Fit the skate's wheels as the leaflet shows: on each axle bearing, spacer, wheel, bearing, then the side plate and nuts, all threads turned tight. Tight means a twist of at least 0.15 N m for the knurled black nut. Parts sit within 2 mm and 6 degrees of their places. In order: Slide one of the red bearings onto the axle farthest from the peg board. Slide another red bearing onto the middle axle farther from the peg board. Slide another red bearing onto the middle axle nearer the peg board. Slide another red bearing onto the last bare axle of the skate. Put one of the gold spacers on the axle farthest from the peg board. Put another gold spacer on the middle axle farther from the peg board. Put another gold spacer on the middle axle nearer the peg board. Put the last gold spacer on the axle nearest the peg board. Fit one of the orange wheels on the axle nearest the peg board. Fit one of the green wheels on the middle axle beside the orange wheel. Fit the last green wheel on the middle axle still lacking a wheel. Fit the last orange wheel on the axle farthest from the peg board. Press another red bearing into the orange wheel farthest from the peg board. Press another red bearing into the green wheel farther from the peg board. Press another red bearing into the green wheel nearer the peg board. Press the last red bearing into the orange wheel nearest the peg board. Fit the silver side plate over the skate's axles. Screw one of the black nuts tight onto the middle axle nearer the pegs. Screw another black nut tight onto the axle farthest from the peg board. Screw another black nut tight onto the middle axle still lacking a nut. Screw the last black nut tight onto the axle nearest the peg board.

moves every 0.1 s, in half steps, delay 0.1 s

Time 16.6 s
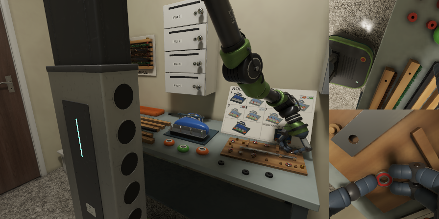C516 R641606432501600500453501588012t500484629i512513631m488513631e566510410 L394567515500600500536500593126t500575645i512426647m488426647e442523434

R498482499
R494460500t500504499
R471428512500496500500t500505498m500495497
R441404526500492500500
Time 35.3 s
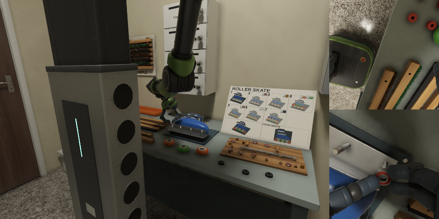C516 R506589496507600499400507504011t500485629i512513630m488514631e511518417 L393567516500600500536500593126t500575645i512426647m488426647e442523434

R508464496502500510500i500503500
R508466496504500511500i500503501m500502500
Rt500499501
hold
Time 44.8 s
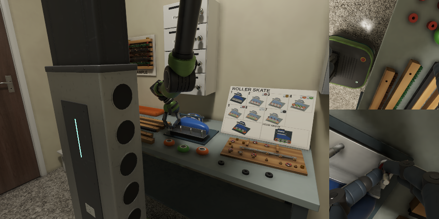C516 R508594497500600500400500504025t500479642i512515643m488528641e513518417 L393567515500600500536500593126t500575645i512426647m488426647e442523434

R500452497t500476503m500500490
R497448497m500493497
R498464496i500504500m500489499
Rt500507496i500497500m500497498
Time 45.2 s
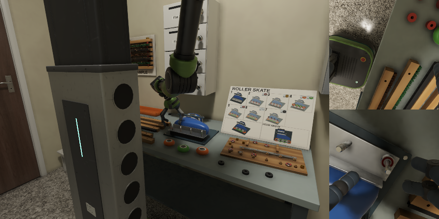C516 R508587497500600500400500504061t500456644i512543646m488525631e513519415 L393567516500600500536500593126t500575645i512426647m488426647e442523434

Rt500524490i500484499m500494496
Rt500535483i500473495m500490493
Rt500499493i500497490m500496501
Rt500495494i500501485m500498503
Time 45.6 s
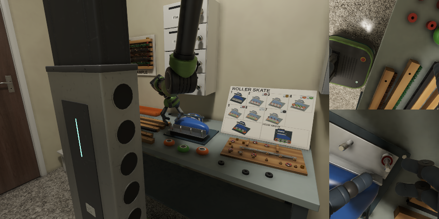C516 R508587497500600500400500504022t500482633i512525644m488517626e513519415 L393567516500600500536500593126t500575645i512426647m488426647e442523434

Rt500498498i500506488m500501504
Rt500508497i500497493
Rt500507499i500492498
Rt500502499m500499500
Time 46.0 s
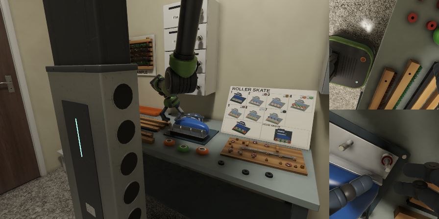C516 R508587497500600500400500504025t500480630i512527631m488517630e513519415 L393567516500600500536500593126t500575645i512426647m488426647e442523434

Rt500511494i500492497m500492497
Rt500498500i500496500m500503501
R521494481500504500500t500497501m500504501
R546488461500508500500
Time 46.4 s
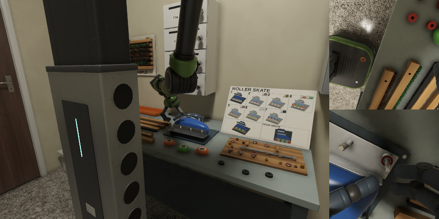C516 R508586496500600500400500505020t500482628i512520630m488517630e514519415 L393567516500600500536500593126t500575645i512426647m488426647e442523434

R581484432503520500500
R608480413507534501500
R624482398513548500500
R630486393516560500500
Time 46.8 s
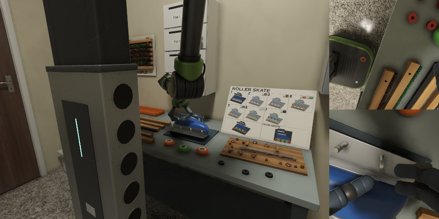C516 R525583484500600503402499521023t500479629i512520631m488520631e520523400 L393567516500600500536500593126t500575645i512426647m488426647e442523434

R630490390517566499500
R632492391515568497500
R630496393513568498500
R630498393508568496500
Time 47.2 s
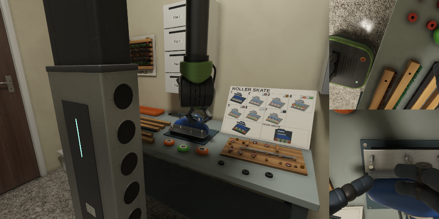C516 R547582466503599512418495557023t500479629i512520631m488520631e522525383 L393567515500600500536500593126t500575645i512426647m488426647e442523434

R630502393505570497500
R630502393503570497500
R630506393503570497500
R631508396501568498500
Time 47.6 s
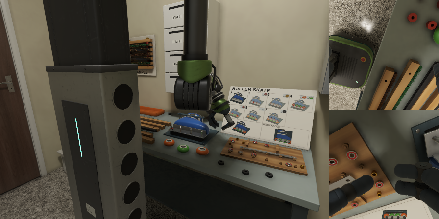C516 R569582448509599513447493584023t500479629i512520631m488520631e519524377 L393567515500600500536500593126t500575645i512426647m488426647e442523434

R631512396501568498500
R631516396500568500500
R633520395500570500500
R633524395499568502500
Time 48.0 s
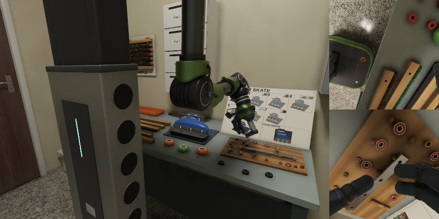C516 R589584432512599511479492597023t500479629i512520631m488520631e519525380 L393567515500600500536500593126t500575645i512426647m488426647e442523434

R632532397498564506500
R629540400495556512500
R613546413492542519500
R594548430491528523500
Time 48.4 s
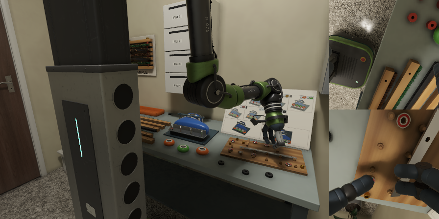C516 R613591413509600504518494598023t500479629i512520631m488520631e535524390 L394567515500600500536500593126t500575645i512426647m488426647e442523434

R560536454492514519500
R531520476495506512500
hold
hold
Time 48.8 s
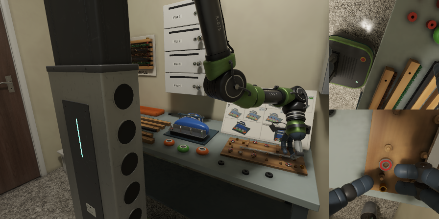C516 R621596407499600501525499597023t500479629i512520631m488520631e546521393 L394567515500600500536500593126t500575645i512426647m488426647e442523434

hold
R499498502
hold
hold
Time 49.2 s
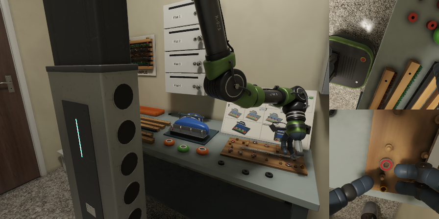C516 R621596407500600501525500597023t500479629i512520631m488520631e547521393 L394567515500600500536500593126t500575645i512426647m488426647e442523434

R499498502
hold
hold
hold
R500520500498500499500
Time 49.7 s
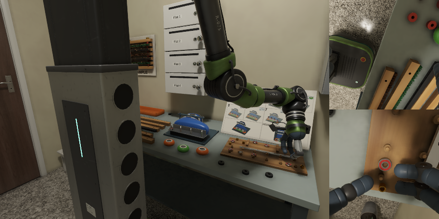C516 R621596408500600501525500597023t500479629i512520631m488520631e547521394 L394567515500600500536500593126t500575645i512426647m488426647e442523434

R500538500
R499550502
R499546502
R500536500
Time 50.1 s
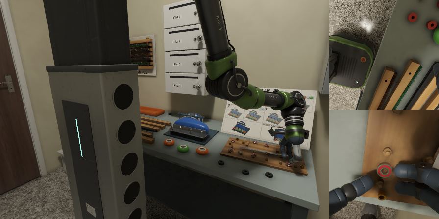C516 R621602408500600500525500597023t500479629i512520631m488520631e548521394 L394567515500600500536500593126t500575645i512426647m488426647e442523434

R500526500
R498514499
hold
R498502499
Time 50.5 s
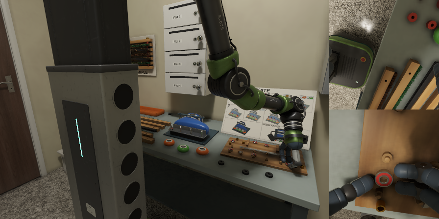C516 R621606408500600500525500597023t500479629i512520631m488520631e550520395 L394567515500600500536500593126t500575645i512426647m488426647e442523434

hold
Rt500499501
Rt500503501i500496500m500496500
Rt500504501i500495500m500495500
Ri500495500m500495500
Rt500505500i500495500m500495500
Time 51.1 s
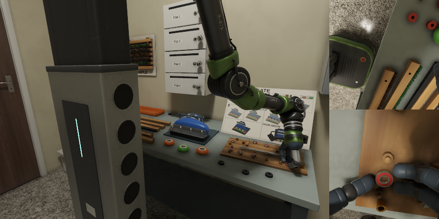C516 R621606408500600499525501597020t500480629i512517631m488517631e550520395 L394567515500600500536500593126t500575645i512426647m488426647e442523434

Rt500505500i500495500m500495500
Rt500505500i500495500m500495500
Rt500502499i500499499m500499499
Rt500505497i500498498m500498498
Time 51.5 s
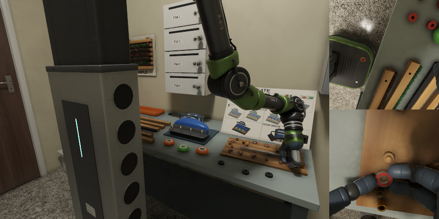C516 R621606408500600499525500597013t500483630i512513632m488513632e550520395 L393567515500600500536500593126t500575645i512426647m488426647e442523434

Rt500507495i500496496m500496496
Rt500508496i500495497m500495497
R497498500
R497482500i500495498m500495498 L498500499
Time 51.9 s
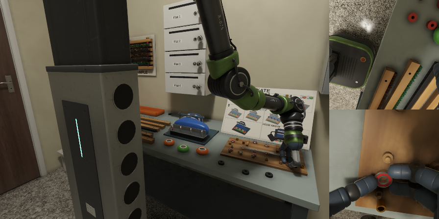C516 R621606408500600500525500597011t500484628i512513630m488513630e550520395 L394567515500600500536500593126t500575645i512426647m488426647e442523434

R496462502501498498500t500505498m500494497
R480430514502492491500t500505498i500495498
R456406531504484483500
R421402556505468478500
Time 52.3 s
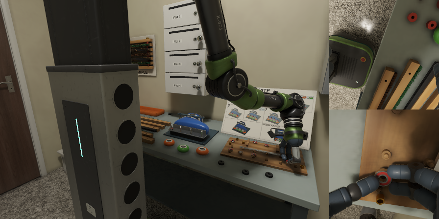C516 R620599409503600500523499597009t500486628i512512630m488512630e542522393 L394567515500600500536500593126t500575645i512426647m488426647e442523434

R394412575506452481500
R375432591502440488500
R370446597501434493500
R368460600500430497500
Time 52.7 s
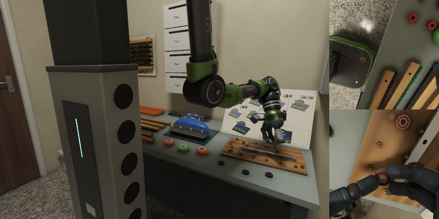C516 R605586420512599504500496600009t500486628i512512630m488512630e527525387 L393567515500600500536500593126t500575645i512426647m488426647e442523434

R368470600500428500500
R366476602500428500500
R365482603500430500500
R365486603500430503500t500506496m500495498
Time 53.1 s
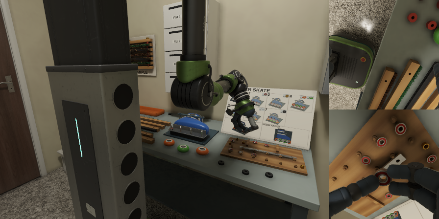C516 R583580438511599508460497592009t500486628i512512630m488512630e519525380 L394567515500600500536500593126t500575645i512426647m488426647e442523434

R365490603500430503500
R367494605497428503500
R365496606495428503500
R364500608492428504500
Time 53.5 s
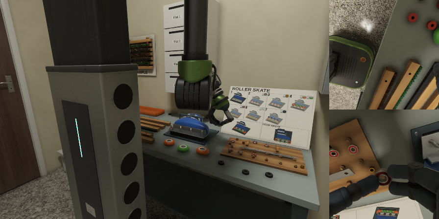C516 R561578455507599511427498569009t500486628i512512631m488512630e521525378 L393567515500600500536500593126t500575645i512426647m488426647e442523434

R363504606488430505500
R363508606485434505500
R368512603483442504500
R384518590487458502500
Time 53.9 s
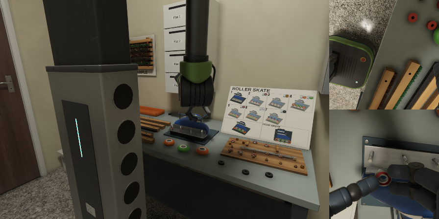C516 R535579475502600504405500530009t500486628i512512631m488512630e521524395 L393567515500600500536500593126t500575645i512426647m488426647e442523434

R405520572493474502500
R440516543
R470508519500494503500
hold
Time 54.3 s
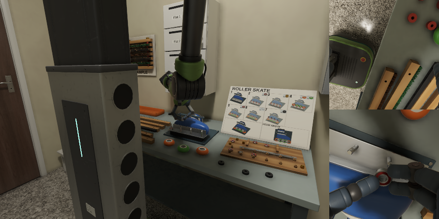C516 R521582487501600499401501515009t500486628i512512631m488512630e518522405 L393568516500600500536500593126t500575645i512426647m488426647e442523434

hold
hold
R501498498
hold
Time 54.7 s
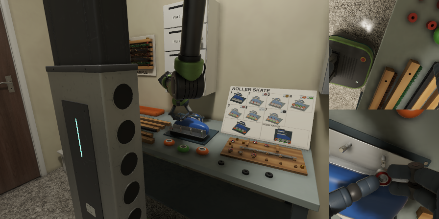C516 R520582487500600500401500514009t500486628i512512631m488512630e518522405 L393567515500600500536500593126t500575645i512426647m488426647e442523434

hold
R501498496
hold
hold
hold
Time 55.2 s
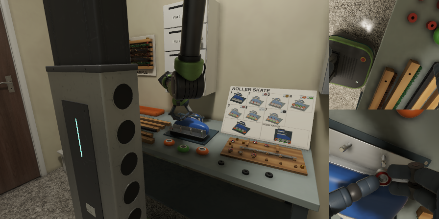C516 R520582487500600500401500514009t500486628i512512631m488512630e518522405 L393567516500600500536500593126t500575645i512426647m488426647e442523434

hold
R500510497495500496500
R500520497492500494500
R500528497491500492500
R500528497492500494500
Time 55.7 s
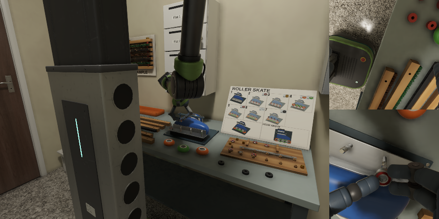C516 R520584487502600498401502514009t500486628i512512631m488512630e518522406 L393567516500600500536500593126t500575645i512426647m488426647e442523434

R500526497
R500520497
R498514499500500500500
R500510497
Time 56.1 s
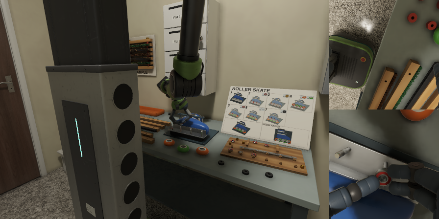C516 R520589487505600494401505514009t500486628i512512631m488512630e517521409 L393568516500600500536500593126t500575645i512426647m488426647e442523434

R500506497
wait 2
Rt500505497i500496498m500497499
R500498497t500502499i500499499m500499499
R500496497t500499500i500501500m500501500
R503490497500500503500t500498500i500502500m500502500
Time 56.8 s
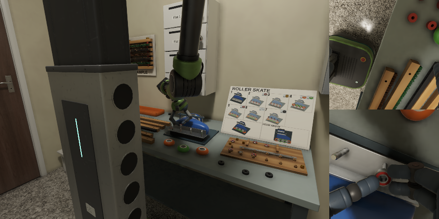C516 R520589487504600494401505514009t500486627i512512630m488512630e517521409 L393568516500600500536500593126t500575645i512426647m488426647e442523434

R508474496507500516500t500497500i500503500m500503500
R512460495515500529500t500498501i500504500m500504500
R512464495515500526500
Rt500499501
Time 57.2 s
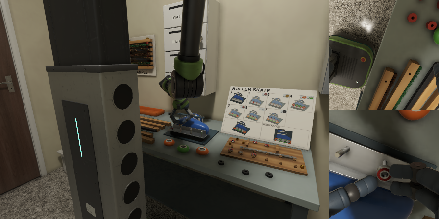C516 R521585487494600499401495514015t500483628i512515630m488515630e519523404 L393568516500600500536500593126t500575645i512426647m488426647e442523434

Rt500499501
hold
Rt500499501
hold
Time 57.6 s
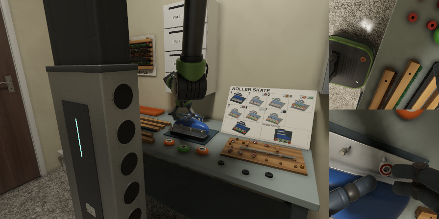C516 R521584487491600501401491514017t500483629i512517630m488517630e520523403 L393567515500600500536500593126t500575645i512426647m488426647e442523434

hold
R501500496
R500502494
hold
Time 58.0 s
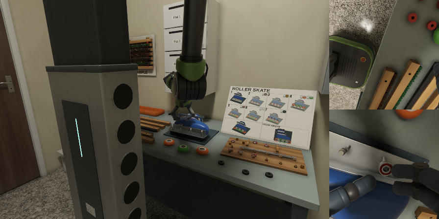C516 R521584487491600501401491514018t500482629i512517630m488517630e520523403 L393567516500600500536500593126t500575645i512426647m488426647e442523434

hold
hold
Rt500497507i500490503m500490503
Rt500511506
Rt500511506i500490503m500490503
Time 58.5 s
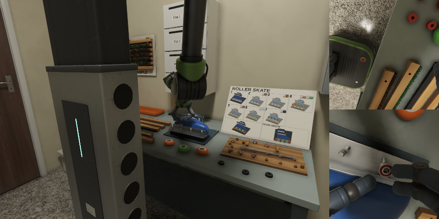C516 R521584486491600501401491514017t500481631i512516631m488516631e520523403 L393568516500600500536500593126t500575645i512426647m488426647e442523434

Rt500511506i500489502m500489502
Rt500508506i500489502m500489502
Rt500502506i500492502m500492502
Rt500499506i500498504m500498504
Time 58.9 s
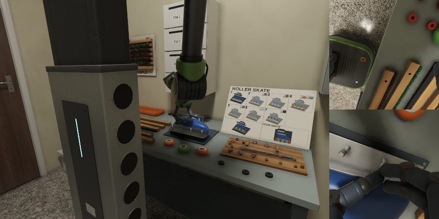C516 R521584486491600501401491514000t500493641i512502636m488502636e520523403 L393568516500600500536500593126t500575645i512426647m488426647e442523434

Ri500501505m500501505
Rt500499502i500503505m500503505
Ri500505505m500505505
Ri500506505m500506505
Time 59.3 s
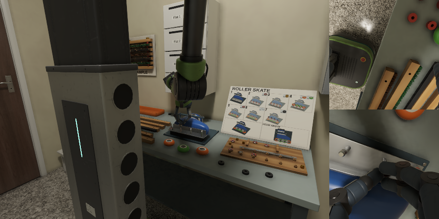C516 R521584486491600501401491514000t500491646i512503642m488503642e520523403 L393568516500600500536500593126t500575645i512426647m488426647e442523434

Ri500504504m500504504
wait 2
R500504497
R500512497
R500516497
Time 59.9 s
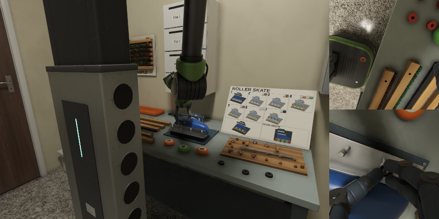C516 R521584486491600501401491514000t500491646i512508647m488508647e520523403 L393568516500600500536500593126t500575645i512426647m488426647e442523434

R501522496
R501528496m500501501
R502532494i500501501
R502534494i500502501m500502501
